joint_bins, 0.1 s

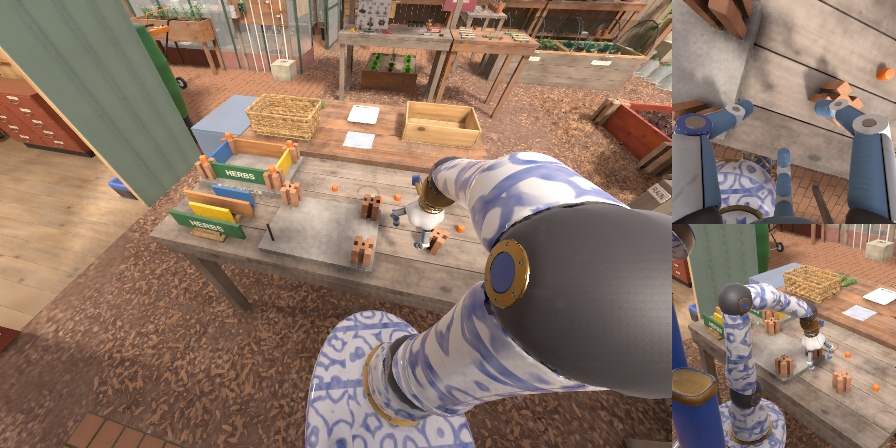R joints 17 -6 -1 129 2 41 97, 404 -105 135, 27 -6 -96, -44 -89 -7, 78, tips 0 -47 146, 41 24 146, -41 23 147. Torso joints 482. Base. Camera 16 146 642, 64 -5 -77, -7 -100 0

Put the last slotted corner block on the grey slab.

131 129 129 128 123 125 145 141 128 128 128 128 128 128 128 128 128 128 128 128 128
